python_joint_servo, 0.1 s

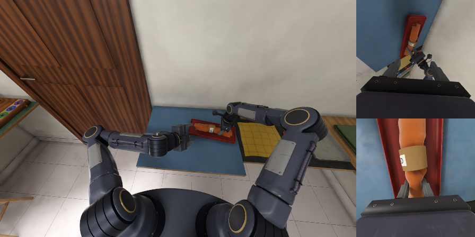R joints 21 58 24 77 -43 53 -61, 569 -233 25, 1 11 -99, 99 -17 0, 31. L joints 37 87 85 137 -137 72 5, 417 -27 197, 63 -57 -52, 70 13 71, 80. Torso joints 517. Base. Camera 50 6 746, 64 5 -77, 8 -100 0
right.servo_j([0.375, 1.005, 0.412, 1.348, -0.750, 0.922, -1.067])
right.gripper.move(0.031)
left.servo_j([0.641, 1.512, 1.492, 2.397, -2.397, 1.263, 0.080])
left.gripper.move(0.080)
torso.move(0.517)
base.move(0.000, 0.000, 0.000)

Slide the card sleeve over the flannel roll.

right.servo_j([0.375, 1.004, 0.411, 1.351, -0.751, 0.921, -1.065])
right.gripper.move(0.056)
base.move(0.000, 0.000, 0.001)
